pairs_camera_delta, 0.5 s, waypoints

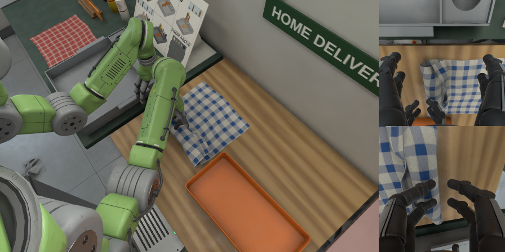R -71 -2 866, -6 55 83, -80 47 -37, 18, tips 18 -17 147, 18 17 146, -18 17 146, -18 -17 146. L -120 -142 914, 8 46 89, 81 -55 21, 126, tips 18 75 147, 18 -74 146, -18 -74 146, -18 74 146. Base. Camera 840, -8 -46 -89

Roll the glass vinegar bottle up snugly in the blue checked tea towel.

R: position x=+0 y=+5 z=+7 rotation rx=+0.2 ry=-0.1 rz=+0.1 thumb thumb_x=+0 thumb_y=+0 thumb_z=+0 index index_x=+0 index_y=+0 index_z=+0 middle middle_x=+0 middle_y=+1 middle_z=+0 ring ring_x=+0 ring_y=-1 ring_z=+0 | L: position x=+6 y=-5 z=+2 rotation rx=+0.4 ry=+0.3 rz=-0.2 thumb thumb_x=+0 thumb_y=+0 thumb_z=+0 index index_x=+0 index_y=+1 index_z=+0 middle middle_x=+0 middle_y=+1 middle_z=+0 ring ring_x=+0 ring_y=-1 ring_z=+0 | base forward=+0 left=+0 turn_left=+0.0
